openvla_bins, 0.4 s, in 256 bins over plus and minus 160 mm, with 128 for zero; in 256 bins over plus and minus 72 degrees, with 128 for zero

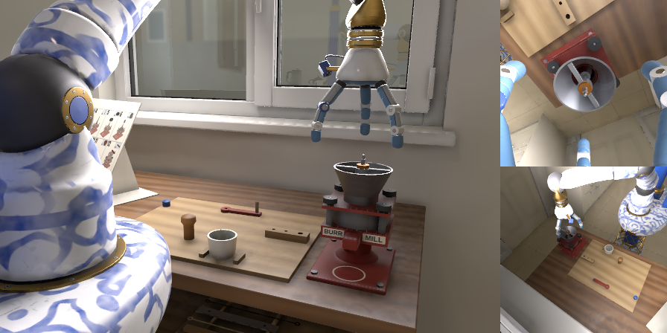R 196 -58 743, 0 97 23, 99 -2 12, 140, tips 0 -78 146, 67 39 147, -68 39 147. Camera 352, 0 -97 -23

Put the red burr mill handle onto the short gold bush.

97 122 156 128 111 124 191 128 134 128 118 122 128 139 122 128
